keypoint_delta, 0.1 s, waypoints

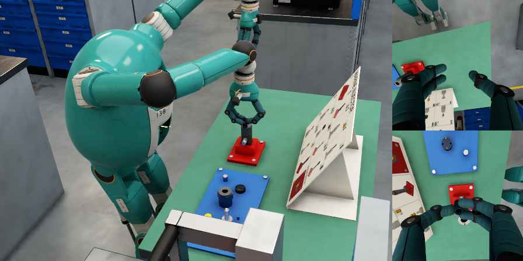R 96 790 1202, 0 100 -2, -92 1 39, 5, tips 0 -13 129, 12 9 131, -12 9 131. L 145 694 1536, 0 100 -1, 57 1 82, 42, tips 0 30 146, 12 -29 147, -12 -30 147. Base. Camera 1849, -4 56 83, 100 7 0

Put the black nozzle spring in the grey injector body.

R509474554497501504506501498t500503499i500497499m500498499 L499500500t500500500i500500500m500500500 B500500500
